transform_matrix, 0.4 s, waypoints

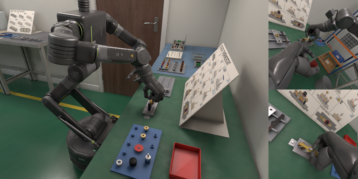R 510 -287 36, -19 -3 -98, 98 -7 -18, 0, tips 18 35 106, 19 55 107, 6 44 68, -10 41 61, -21 40 55. L 368 -153 69, -42 -88 -21, -90 43 0, 19, tips 15 -23 125, 15 -71 125, 6 -44 74, -10 -40 66, -21 -39 60. Base. Camera 628 -962 491, -25 83 -50, 95 30 1
right matrix: 0.059 0.981 -0.186 0.510 0.997 -0.067 -0.035 -0.287 -0.047 -0.183 -0.982 0.036; gripper: 0.000; thumb: 0.018 0.035 0.106; index: 0.019 0.055 0.107; middle: 0.006 0.044 0.068; ring: -0.010 0.041 0.061; little: -0.021 0.040 0.055
left matrix: -0.087 -0.901 -0.425 0.368 -0.189 0.433 -0.881 -0.153 0.978 0.004 -0.208 0.069; gripper: 0.019; thumb: 0.015 -0.023 0.125; index: 0.015 -0.071 0.125; middle: 0.006 -0.044 0.074; ring: -0.010 -0.040 0.066; little: -0.021 -0.039 0.060
base: 0.000 0.000 0.000

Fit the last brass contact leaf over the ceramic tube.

right matrix: 0.061 0.985 -0.163 0.510 0.997 -0.066 -0.030 -0.288 -0.040 -0.161 -0.986 0.044; gripper: 0.008; thumb: 0.018 0.030 0.106; index: 0.018 0.062 0.107; middle: 0.006 0.044 0.070; ring: -0.010 0.041 0.062; little: -0.021 0.040 0.057
left gripper: 0.020; index: 0.014 -0.071 0.125; middle: 0.006 -0.044 0.075; ring: -0.010 -0.041 0.066
